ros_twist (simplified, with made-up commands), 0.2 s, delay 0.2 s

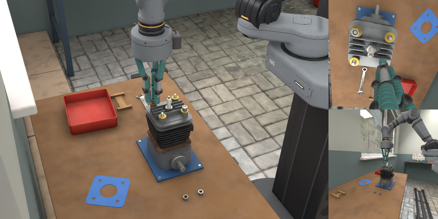R 542 -12 198, 0 -1 -100, 60 80 -1, 12. Base. Camera 863 844 852, -30 -74 -61, -92 38 0

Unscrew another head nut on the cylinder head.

twist: {linear: {x: 0.000, y: 0.000, z: 0.000}, angular: {x: 0.00, y: 0.00, z: 0.01}}
gripper: {position: 0.027}
cmd_vel: {linear: {x: 0.000, y: 0.000}, angular: {z: 0.00}}
